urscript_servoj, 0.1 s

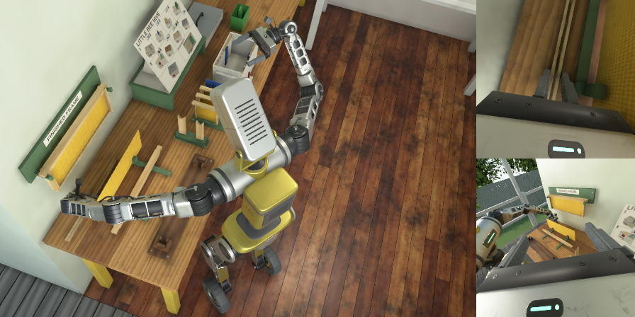R joints 66 54 -16 87 -48 89 -39, 434 -242 533, 12 97 -22, 99 -12 3, 110. L joints 69 58 -118 38 -11 56 -110, 493 491 18, 39 -48 -79, -81 -59 -4, 22. Torso joints 441. Base. Camera -531 584 1781, 40 -35 -85, -59 -80 6
servoj([1.1595, 0.9458, -0.2783, 1.5161, -0.8356, 1.5561, -0.6736]) # right
rq_move(0) # right
servoj([1.2005, 1.0093, -2.0539, 0.6658, -0.1890, 0.9740, -1.9259]) # left
rq_move(204) # left
set_torso([0.441])
set_base([0.000, 0.000, 0.0000])

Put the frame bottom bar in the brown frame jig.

servoj([1.2007, 1.0100, -2.0535, 0.6670, -0.1898, 0.9734, -1.9256]) # left
rq_move(255) # left
